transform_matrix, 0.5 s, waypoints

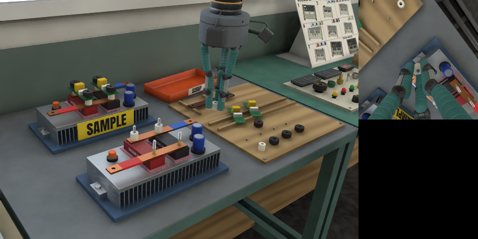R 257 -409 146, 0 0 -100, 0 100 0, 15. Camera 829 139 494, -58 -68 -45, -78 63 6
matrix: -1.000 0.002 -0.004 0.257 0.002 1.000 0.004 -0.409 0.004 0.004 -1.000 0.146; gripper: 0.015

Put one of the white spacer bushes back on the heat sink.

matrix: -1.000 0.001 0.002 0.378 0.001 1.000 0.005 -0.384 -0.002 0.005 -1.000 0.157; gripper: 0.012
